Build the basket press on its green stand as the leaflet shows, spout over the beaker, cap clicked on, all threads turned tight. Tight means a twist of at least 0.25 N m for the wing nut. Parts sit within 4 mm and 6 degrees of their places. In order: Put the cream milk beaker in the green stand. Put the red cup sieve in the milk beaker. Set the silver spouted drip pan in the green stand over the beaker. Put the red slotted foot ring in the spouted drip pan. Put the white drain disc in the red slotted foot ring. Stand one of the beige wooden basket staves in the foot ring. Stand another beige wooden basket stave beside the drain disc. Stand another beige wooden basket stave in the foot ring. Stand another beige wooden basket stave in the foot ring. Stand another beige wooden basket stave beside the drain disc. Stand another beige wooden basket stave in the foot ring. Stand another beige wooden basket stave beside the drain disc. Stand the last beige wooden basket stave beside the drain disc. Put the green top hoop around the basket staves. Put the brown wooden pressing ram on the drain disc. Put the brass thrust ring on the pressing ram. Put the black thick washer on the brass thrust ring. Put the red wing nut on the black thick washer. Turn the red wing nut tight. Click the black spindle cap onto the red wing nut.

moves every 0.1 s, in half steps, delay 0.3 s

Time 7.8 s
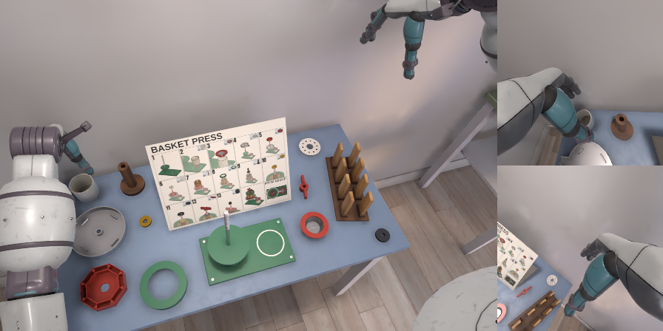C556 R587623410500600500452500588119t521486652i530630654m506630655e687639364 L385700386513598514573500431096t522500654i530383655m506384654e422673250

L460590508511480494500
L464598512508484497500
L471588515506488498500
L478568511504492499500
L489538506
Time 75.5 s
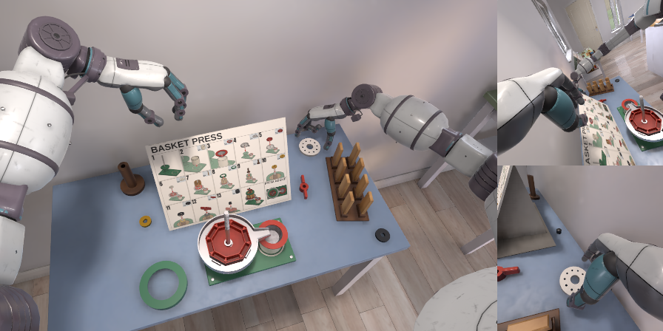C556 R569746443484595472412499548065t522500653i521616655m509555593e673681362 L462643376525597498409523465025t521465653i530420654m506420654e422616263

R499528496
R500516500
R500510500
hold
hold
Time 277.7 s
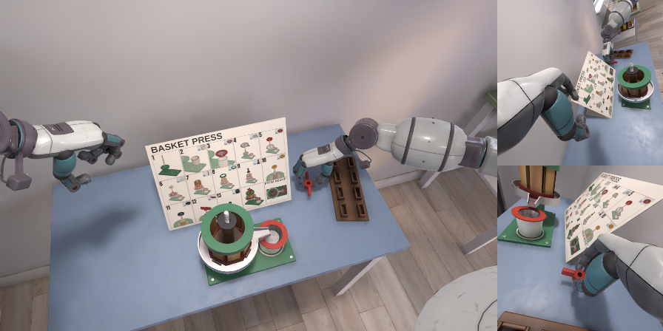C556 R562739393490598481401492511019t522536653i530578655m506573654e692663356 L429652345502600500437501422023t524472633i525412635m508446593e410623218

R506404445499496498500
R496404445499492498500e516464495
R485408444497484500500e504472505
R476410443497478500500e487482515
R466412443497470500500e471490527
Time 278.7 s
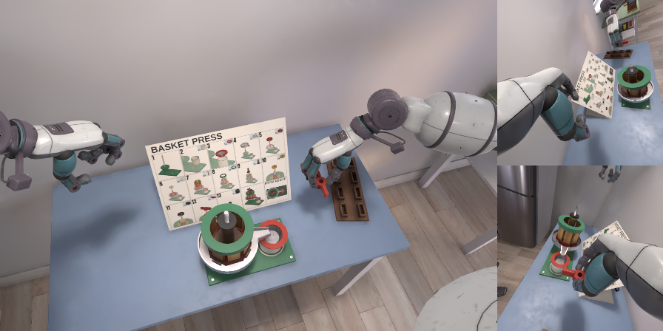C556 R557693366496598479402492483019t521536653i530578655m506573654e693651359 L429652345502600499437501422023t524472633i525412635m508446593e410623218

R429442456497462500500
R425446454499462498500
R416452453500464500500
R410452455500464500500e368490545
R406460456500468500500e365486538
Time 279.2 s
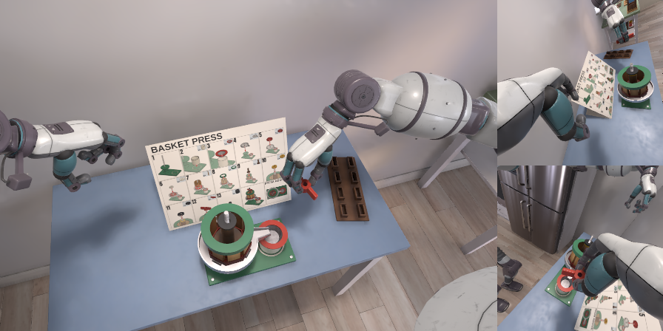C556 R540678354504598479413493451019t521536653i530578655m506573654e667651373 L429652345501600499437500422023t524472633i525412635m508446593e410623218

R402466457500474500500e368486528
R400476458500482500500e376492519
R400484461500488500500e383490511
R403498466e398498505
R411508472e412500500
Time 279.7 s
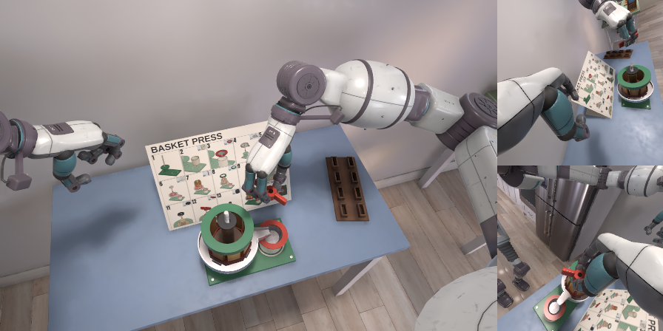C556 R515668342510598480429493430019t521536653i530578655m506573654e633648382 L429652345501600499437500422023t524472633i525412635m508446593e410623218

R435522481e440508498
R462528489500500503500e468512497
R485520497
R497506500
hold
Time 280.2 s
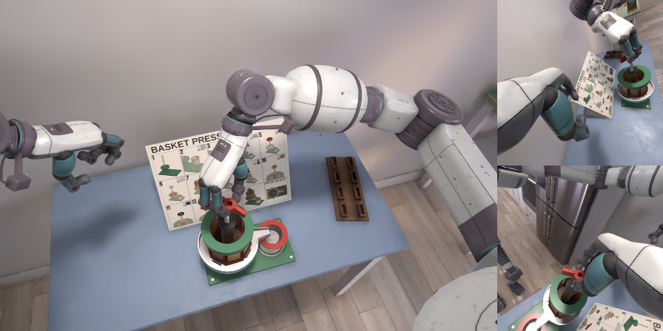C556 R495671335511597481431493428019t521536653i530578655m506573654e612649382 L429653344502600499437501422023t524472633i525412635m508446593e410623218

hold
R500504500
R498512501
R501516502
R501516502
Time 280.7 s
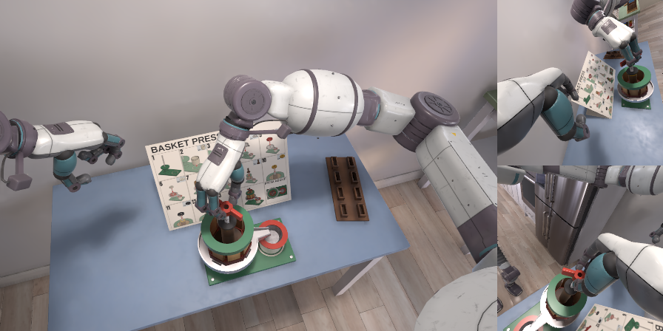C556 R495673335510598480431492428019t521536653i530578655m506573654e612650382 L429652345502600500437501422023t524472633i525412635m508446593e410623218

R501516502
R500520500502500499500
R500530500503500498500
R498536501502500496500
R498532501
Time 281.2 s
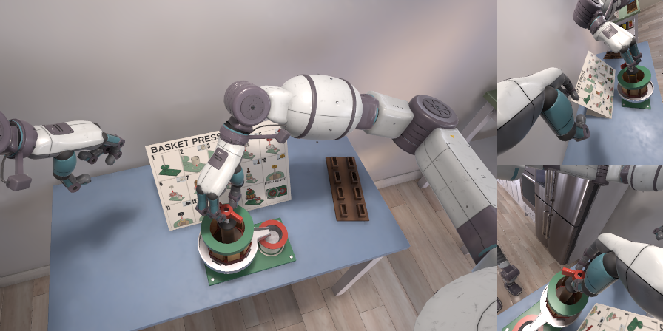C556 R495677335510598481431493428019t521536653i530578655m506573654e613653381 L429652344502600500437501422023t524472633i525412635m508446593e410623218

R500522500502502499500e504502499
R501510502502510499500e514494502
R502502503500520500500e527496502
R502502503500532500500
R502502503500542500500
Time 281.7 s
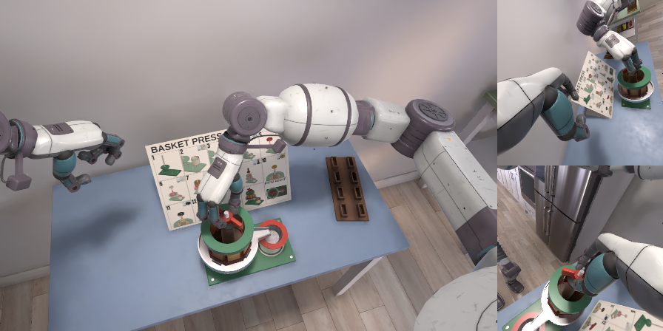C556 R495684335512598481429495430019t521536653i530578655m506573654e613654381 L429652345502600500437501422023t524472633i525412635m508446593e410623218

R505502504500552500500
R505502504501556502500e557478502
R504502502501556502500
R504500502500554500500
R504500502500546500500e534476502
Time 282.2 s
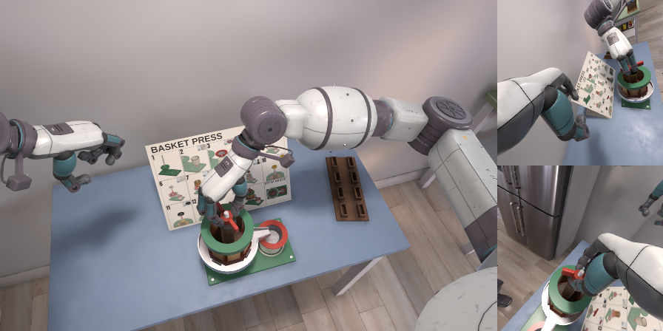C556 R495684335504598478408496462019t521536653i530578655m506573654e625652382 L429652344502600500437501422023t524472633i525412635m508446593e410623218

R504500502501536502500
R502500503501522502500
hold
R501500502
hold
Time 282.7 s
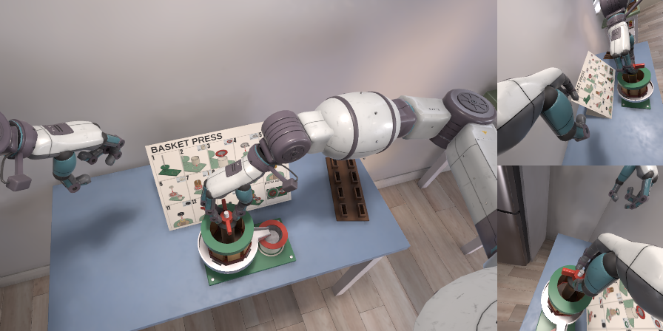C556 R495684336496598479400495497019t521536653i530578655m506573654e632647382 L429652344502600500437501422023t524472633i525412635m508446593e410623218

R501502502t502518495i500488496m500496498
Rt500506499i500496499m500498500
Rt500499500i500501500m500501500
hold
Rt500499500
Rt500499500i499500500m500501500
Rt500497500i500502500m500503500
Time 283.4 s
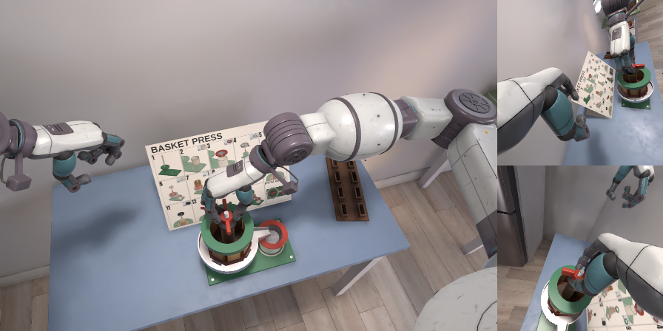C556 R495684336495598479400495498022t521535653i530580655m505575655e633647382 L429652345502600500437501422023t524472633i525412635m508446593e410623218

Rt500493500i500506500m500509500
Rt500491500i500510499m500513500
Rt500490500i500510499m500514500
Rt500490500i500510500m500512500
Rt500490500i500509500m500511500
Rt500489500i500510500m500511500
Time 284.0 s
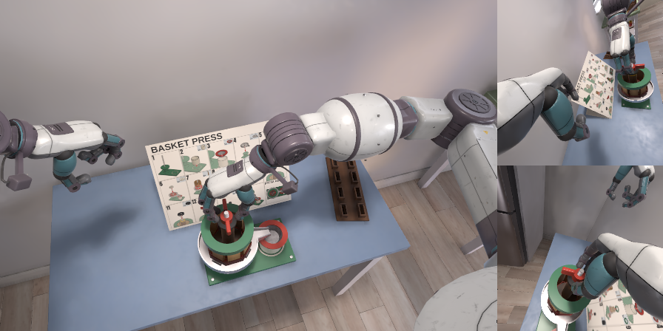C556 R495684336496598479400495498043t521526653i530589655m505588655e633647382 L429652345502600499437501422023t524472633i525412635m508446593e410623218

Rt500489500i500511500m500511500
Rt500488500i500511500m500511500
Ri500508500m500508500
Rt500496500
Ri500502500
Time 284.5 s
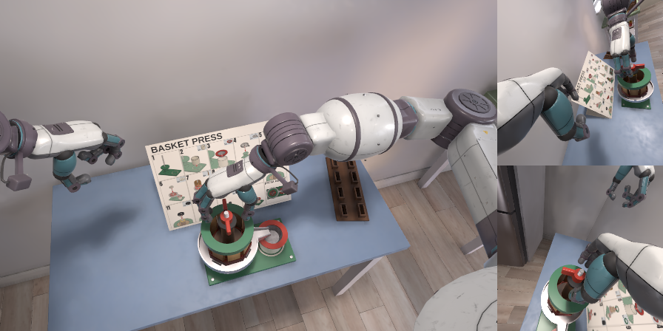C556 R495684336496598479400495498076t521509654i530606655m505606655e633647382 L429652345502600500437501422023t524472633i525412635m508446593e410623218

R499500498
R492500486506500498500
R483500471516500495500
R466502458525500493500
R452502454529500495500
R438502462522500496500e403468498
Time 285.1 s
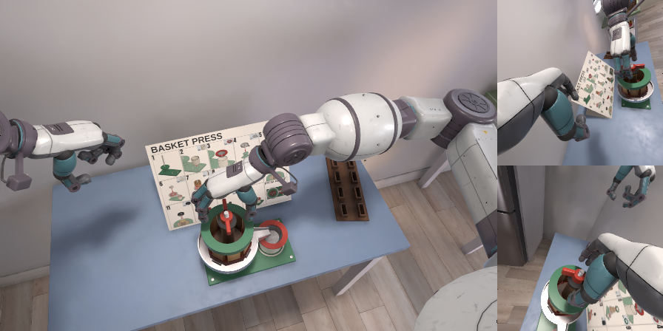C556 R494684334496598482400496498084t521505653i530610655m505610655e629645382 L429652345501600499437500422023t524472633i525412635m508446593e410623218

R433500478513500497500e414476496
R435500504t501502500e435488494
R444500525t501503500
R458498547
R477500558501500502500t499503500
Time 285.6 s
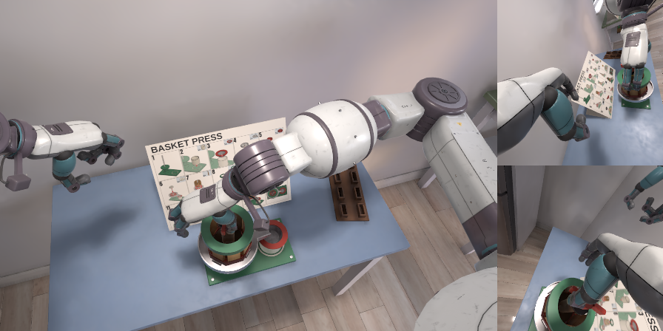C556 R481685326501600500400501497086t521503653i530610655m505610655e606639382 L429652344502600499437501422023t524472633i525412635m508446593e410623218

R503500563t498503500
R526500561
R545500546e560500507
R558500526t498500500e565498506
R561500501t498499500e564498504
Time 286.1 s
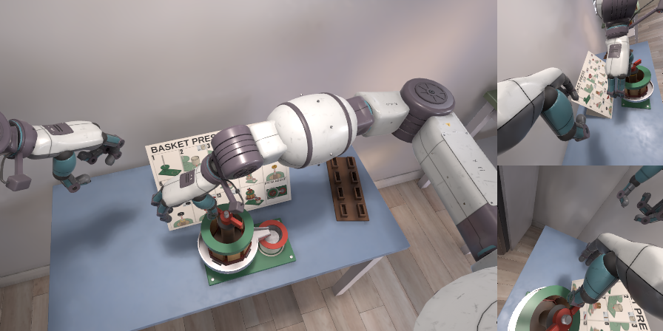C556 R474685339500600500400500498082t523507653i530610655m505610655e608640382 L429652344502600500437501422023t524472633i525412635m508446593e410623218

R560502479500500500500t499498500
R546500458t499497500
R529502443t500497499
R504500436t501497499
R481500439t502497500e457492500
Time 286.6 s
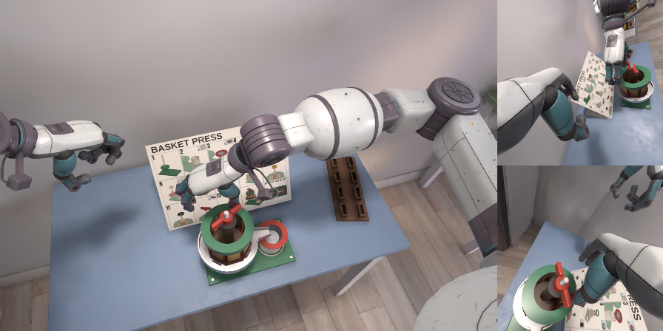C556 R489685341500600501400500498081t520508653i530610655m505610655e623640383 L429652345502600500437501422023t524472633i525412635m508446593e410623218

R458500452t503498500
R445500467
R438500492t503502500
R438500515
R449500539t501504501
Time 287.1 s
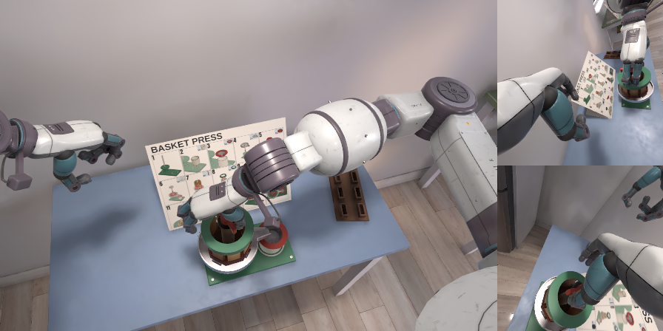C556 R486685327500600501400500498087t520503653i530610655m505610655e611640382 L429652345502600499437501422023t524472633i525412635m508446593e410623218

R466500554t500504501e492496499
R490498563t499504501
R513498563t498503500
R537500552
R554500537t497500500
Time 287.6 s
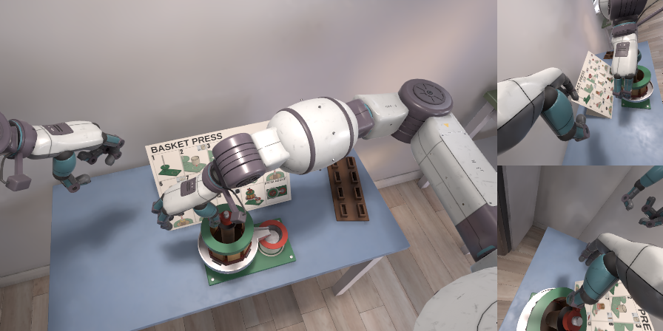C556 R473685334501600500400501498084t524505653i530610655m505610655e605639382 L429652344502600500437501422023t524472633i525412635m508446593e410623218

R562502515
R562502493t498498500e560496502
R553500467t499497499
R538498448
R515502438t500497499
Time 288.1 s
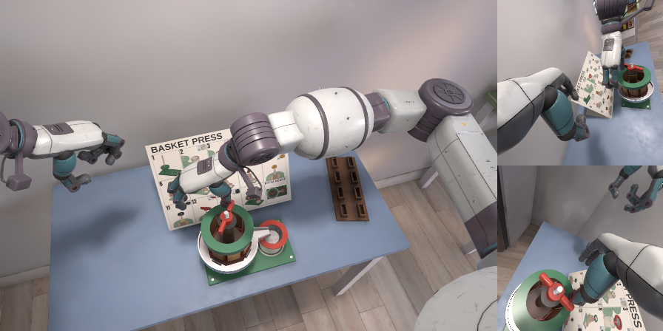C556 R484685344500600500400500498081t521509654i530610655m505610655e620641383 L429652345502600500437501422023t524472633i525412635m508446593e410623218

R493500438t501497500
R470500445
R452500456t503499501e432492497
R439500479e431492495
R436500501t503503501e444496495
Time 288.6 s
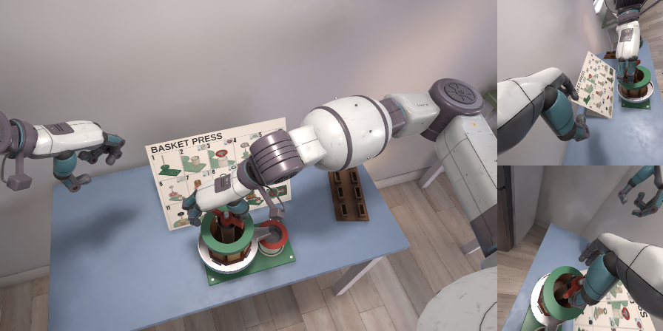C556 R490685330500600501400500498085t519504653i530610655m505610655e617641383 L429652345502600499437501422023t524472633i525412635m508446593e410623218

R443500528t502504500
R458498547t501505500
R479500561
R501500564t498503500
R525500559
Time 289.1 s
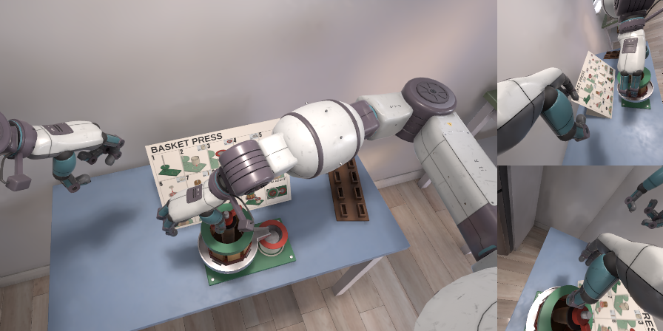C556 R475685330501600500400501498086t523504653i530610655m505610655e604640381 L429652344502600500437501422023t524472633i525412635m508446593e410623218

R544500547t497501500e558498506
R559502525t497500500e564496504
R564500501t497498500e562498503
R559500478e551500501
R547502459t499497500e534500502
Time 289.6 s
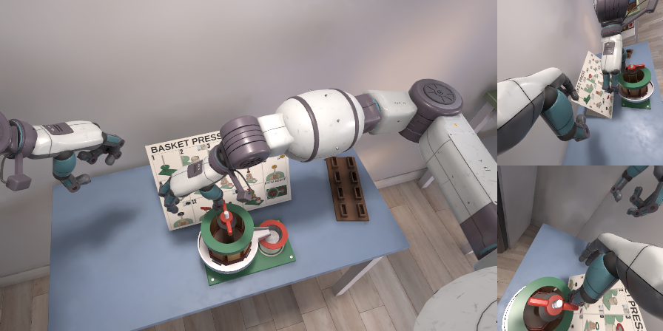C556 R479685344500600500400500498081t522509653i530610655m505610655e615640383 L429652345502600500437501422023t524472633i525412635m508446593e410623218

R526500445t500497500e506498501
R507500437t501497499e483498501
R483498442t502497499e459496499
R471502452e452498499
R465500471t503500500
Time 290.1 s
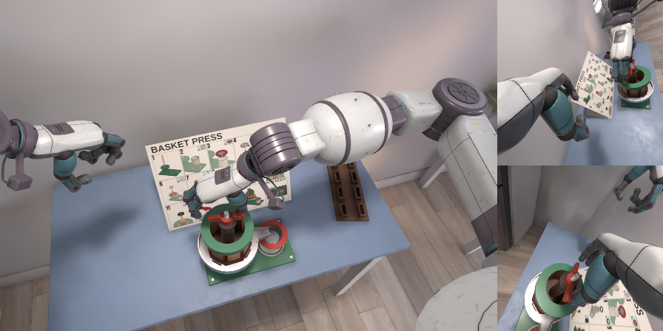C556 R491685335499600501400499498083t519507653i530610655m505610655e621640383 L429652345502600499437501422023t524472633i525412635m508446593e410623218

R468500484t503501501
R481498495t503502501
Rt502503501
R500500500
Rt501504500
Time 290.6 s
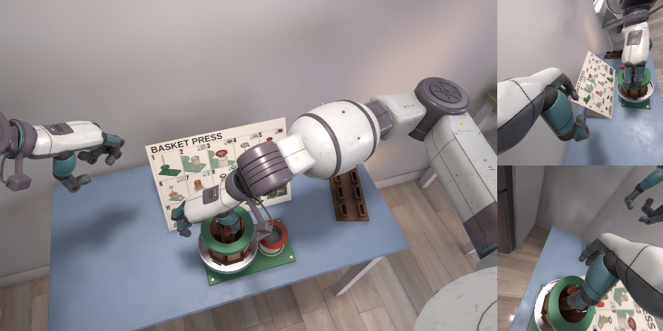C556 R484685326500600500400500498087t521503653i530610655m505610655e611640382 L429652345502600499437501422023t524472633i525412635m508446593e410623218

R497500500
R487500500
R473500501t500503500
R460500510
R454500522
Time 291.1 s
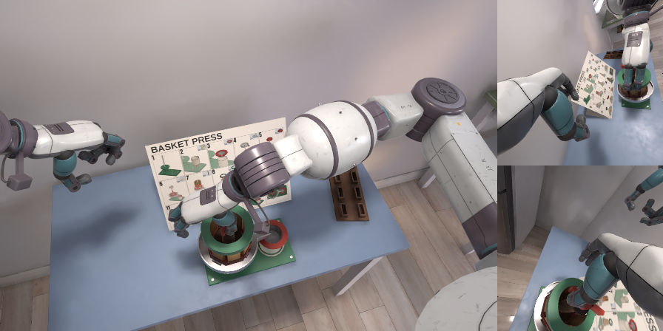C556 R484685326500600500400500498085t522505653i530610655m505610655e610640382 L429652345502600499437501422023t524472633i525412635m508446593e410623218

R460500540t499503500
R471500555e497496500
R496500564
R520500563t497501501
R543500550
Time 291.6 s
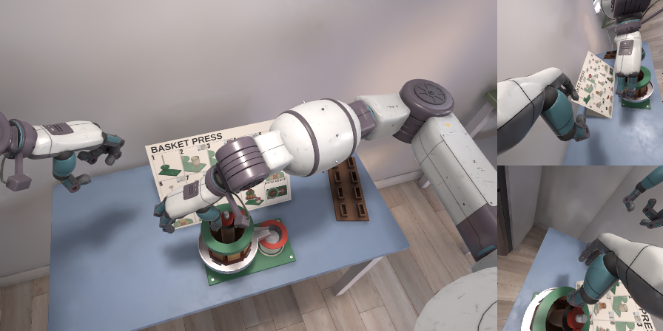C556 R474685332500600500400500498083t523507653i530610655m505610655e604640381 L429652344502600500437501422023t524472633i525412635m508446593e410623218

R557500532t497499500
R564500504t498498500
R561500481t498496499e558494503
R548500458t499496499
R532500446t500496499
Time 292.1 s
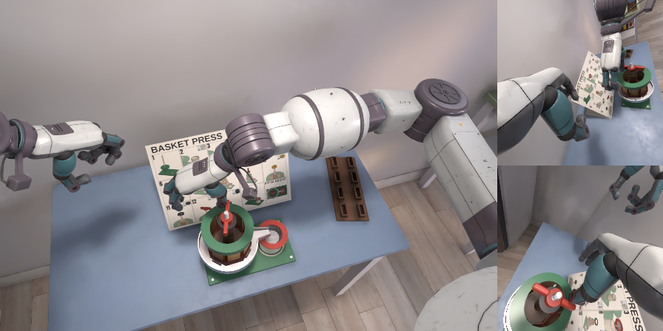C556 R482685344500600500400500498080t521509654i530610655m505610655e618641383 L429652345502600500437501422023t524472633i525412635m508446593e410623218

R508500441t502497500
R490500447t502497500
R476502455t503498500
R470502467t504500500
R466500478e458494497
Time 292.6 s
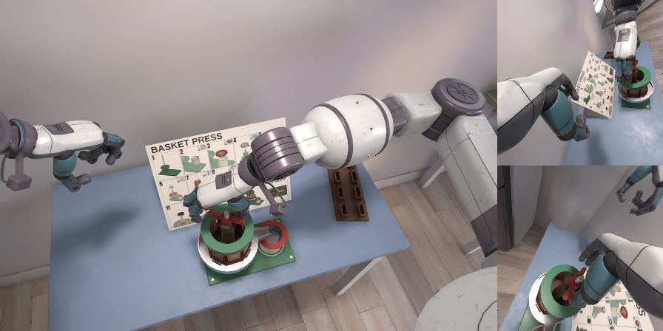C556 R491685333499600501400499498085t519505653i530610655m505610655e620641383 L429652345502600500437501422023t524472633i525412635m508446593e410623218

R467500487t505504501e466492498
R468498494t505506501
R470500497t505508501
R471498502t505511501
R475498504t505514501
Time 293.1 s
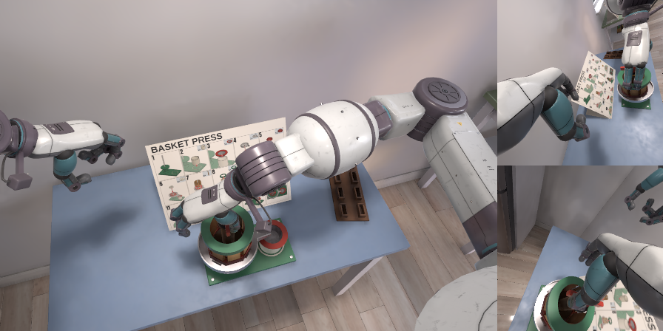C556 R484685327500600501400500497091t519498652i530610655m505610655e610640382 L429652345501600499437500422023t524472633i525412635m508446593e410623218

R481498502t504517501
Rt503519501
R487500500t502521501
Rt501523501
R490498500t500511501i500499500m500498500
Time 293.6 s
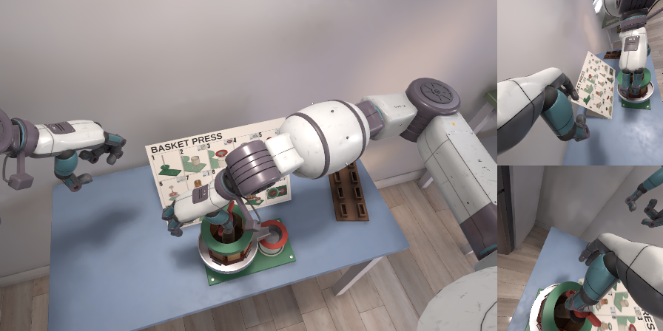C556 R480685327500600500400500497094t523496652i530610655m505610655e607640382 L429652345501600499437500422023t524472633i525412635m508446593e410623218

R504496495t498506501i500495500m500495500
R518488491t498504501i500492500m500491500
R518472494i500490500m500490500
R510456500i500489500m500489500
R504448502i500489500m500489500
R502448503t500499500i500489500m500489500e500464500
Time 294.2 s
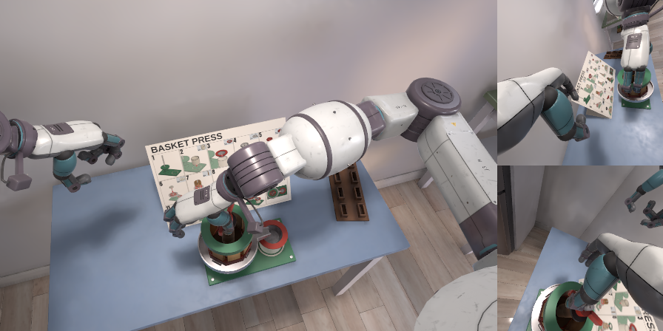C556 R482683326500600500400500498084t522500653i530604655m505603655e609639382 L428653344502600499437501422023t524472633i525412635m508446593e410623217

R511462512i500495500m500495500
R525474523i500494500m500495500
R547480542t500503500i500498499m500499499
R567478557t500513501i500492499m500496499
R581480566t500502500i500498500m500498500e602494498
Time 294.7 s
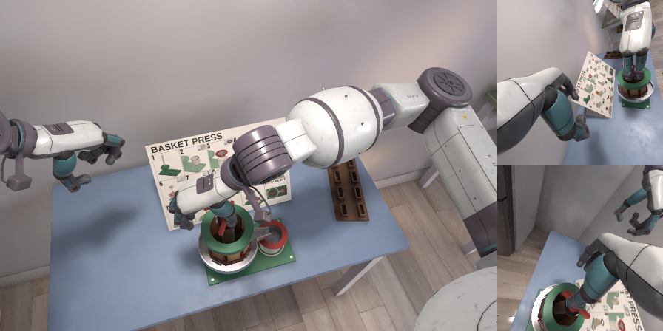C556 R485672327500600501400500498070t521499653i530590655m505589655e613632383 L429652344502600500437501422023t524472633i525412635m508446593e410623218

R588486569t500502500e611498493
R590492572t500502499e614506488
R590504572502498499500t500507499e611516483
R590508572503496500500t500510500e613514477
R589512570504496502500t500510500e611512471
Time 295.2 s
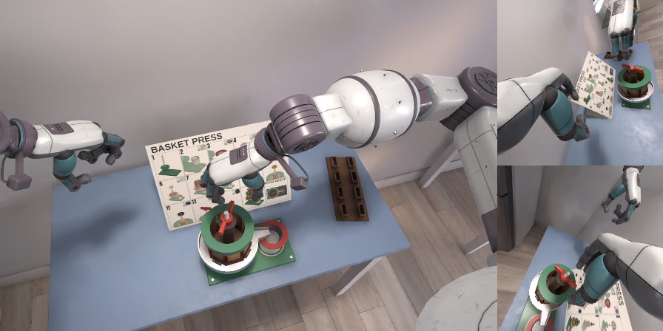C556 R504667343499600501400499498060t521505654i530585654m505586654e640633382 L429652345502600500437501422023t524472633i525412635m508446593e410623218

R589518570504496502500t500511500e603518467
R587524572504496502500t500511500e598520463
R586528573504494502500t500512500e592518460
R584532574504494502500t500506500e586514457
R580538575504494502500t500506500e578516458
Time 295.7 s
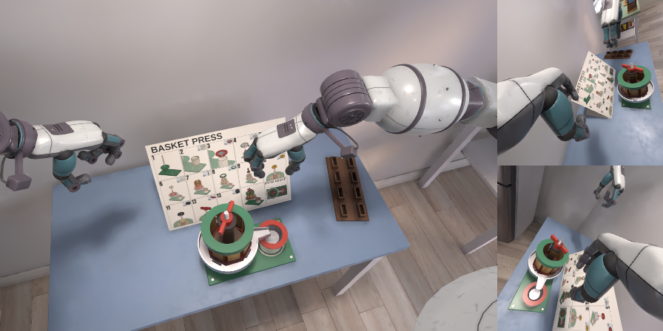C556 R527670362497600503400497494045t521519653i530585655m505585654e668637374 L429652345502600500437501422023t524472633i525412635m508446593e410623218

R577542575505494504500t500507499i500496499m500498499e567516459
R574544577505494504500t501515497i500490498m500495499e556516462
R569550578505492504500t500501500i500499500m501500500e549514465
R564554580505492504500i500504501m500502501
R556560580505494504500
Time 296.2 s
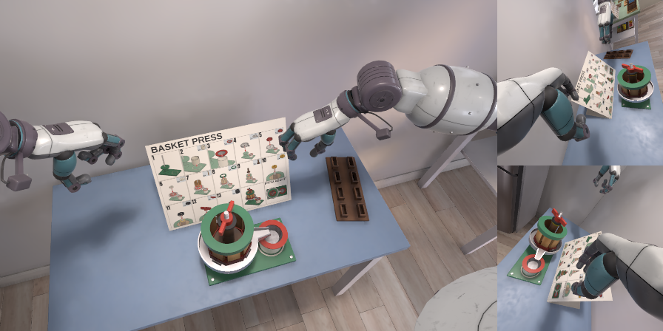C556 R548680382493600507401494488032t522532653i530583654m505584654e689642363 L429652345502600500437501422023t524472633i525412635m508446593e410623218

R546564583505494504500
R539570584505494504500
R526574583505496504500t500499500
R513576583504496502500e480522513
R496578581506496501500
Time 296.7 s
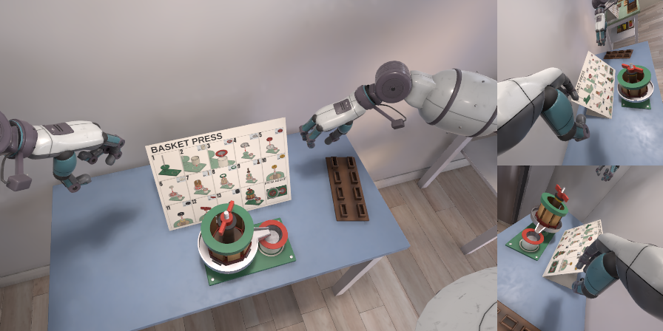C556 R563695403488599511402491481033t521531653i530585655m506585655e695647358 L429652344502600500437501422023t524472633i525412635m508446593e410623217

R478580577506496501500
R459578569504498502500
R447574558
R437564546503500500500e427534533
R430556536e426528531
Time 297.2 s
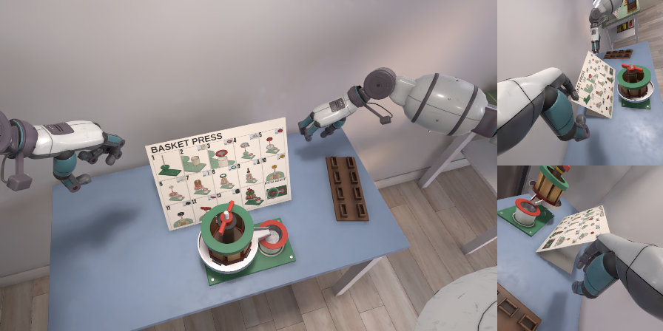C556 R563716425486598513403489477034t521531653i530585655m506585655e684656364 L429652345501600500437501422023t524472633i525412635m508446593e410623218

R422548527e423528528
R419546519e424528525
R420538514e427524520
R424534505e432522517
R427526500e440516513
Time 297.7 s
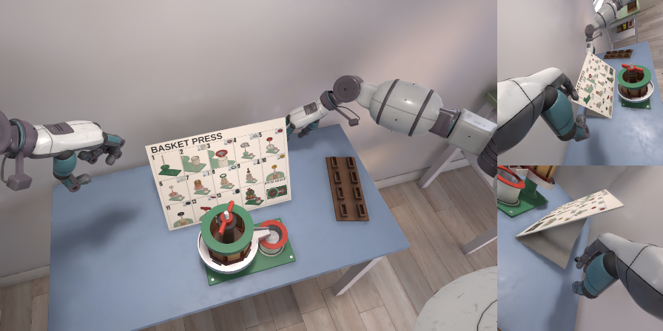C556 R545731435485598513404488476034t521531653i530585655m506585655e664665372 L429652345501600499437500422023t524472633i525412635m508446593e410623218

R434526495e446514511
R436520496e449512509
R437518493e449512509
R437516490e450512508
R443516488e455510504
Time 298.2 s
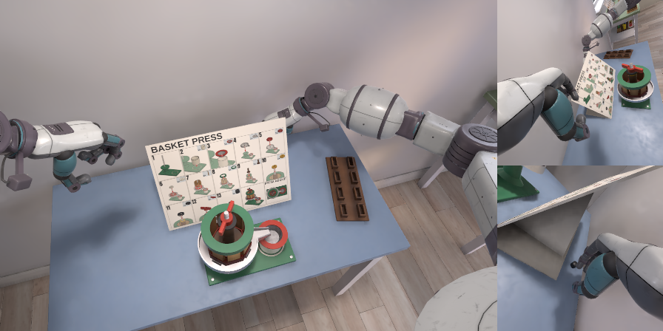C556 R526740436485598514403489476034t521531653i530585655m506585655e647669375 L429652345501600499437500422023t524472633i525412635m508446593e410623218

R465506494e472504503
R488502497
hold
hold
hold
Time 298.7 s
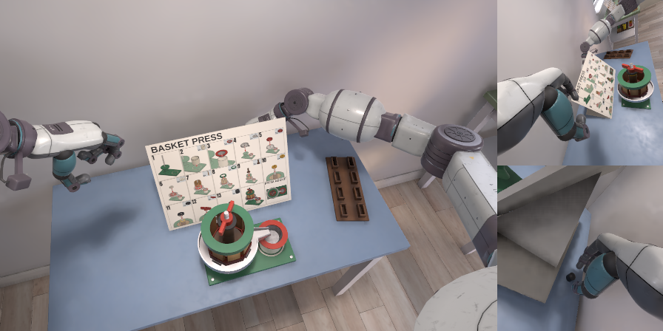C556 R513743434485598514403489476034t521531653i530585655m506585655e638671376 L429652345502600499437501422023t524472633i525412635m508446593e410623218

hold
R494518499
R493536498498498501500
R492544496
R494534499
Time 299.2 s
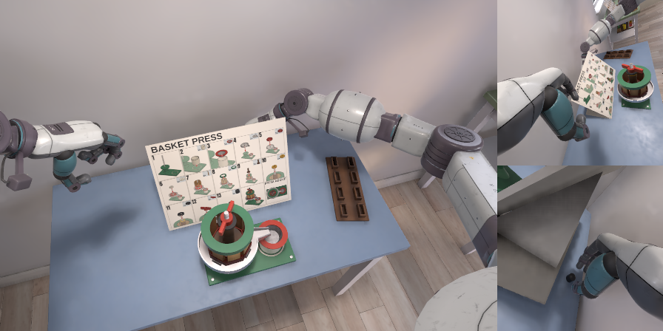C556 R513743434485598514403489476034t521531653i530585655m506585655e638672376 L429652345502600500437501422023t524472633i525412635m508446593e410623218

R494518499
hold
hold
hold
Rt501501500i500498500m500498500
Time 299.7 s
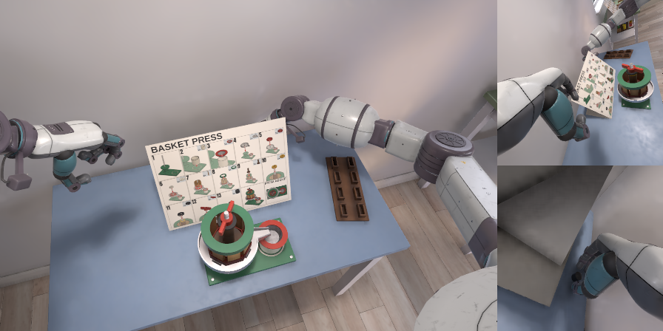C556 R512750434484598514404488476034t521531653i530585655m506585655e635676375 L429652344502600500437501422023t524472633i525412635m508446593e410623218

Rt500505500i500495500m500494500
Ri500495500
Ri500495500m500494500
Rt501504500i500495500m500494500
Rt501504500i500495500m500494500
Rt501505500i500495500m500494500
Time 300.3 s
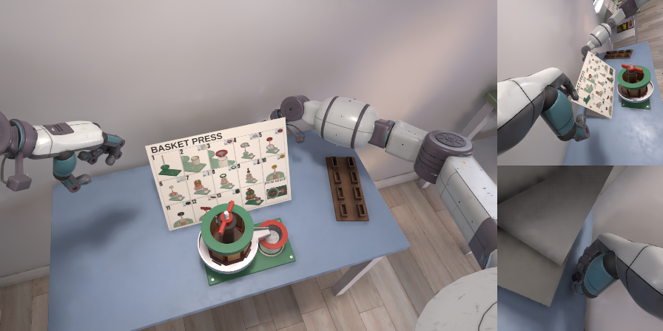C556 R512750434485598514404488476026t521534653i530580655m506580655e635676375 L429652344502600500437501422023t524472633i525412635m508446593e410623218

Rt501505500i500495500m500494500
Rt501501500i500499500m500494500
Rm500494500
Rt501503499i500497499m500499499
Rt502514497i500490497m500498498
